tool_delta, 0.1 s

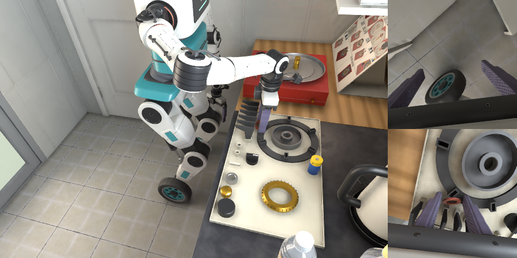R 193 706 738, -7 100 1, -10 0 -100, 48. L 52 1224 1382, -4 100 -5, 70 -1 -72, 128. Base. Camera 1512, -5 69 72, 100 8 0

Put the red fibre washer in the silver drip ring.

R500500500499500500460 L500500500 B500500500
